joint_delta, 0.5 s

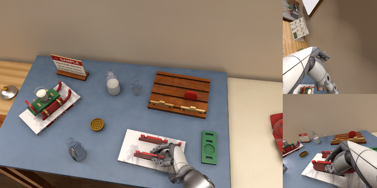R joints -35 49 -19 120 16 -7 74, 357 -324 68, 28 71 -65, 94 -33 6, 4, tips 16 38 135, 26 59 136, 7 58 136, -11 46 62. L joints 25 71 27 116 -101 76 -67, 551 349 654, 58 -80 -17, -72 -60 35, 104, tips 9 10 133, 25 -112 135, 6 -113 135, -11 -113 131. Torso joints 908. Camera 28 -282 996, 55 -2 -83, -11 -99 -5

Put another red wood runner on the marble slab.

R503479500490500489501496t498507498i498497499m500496499r500500500
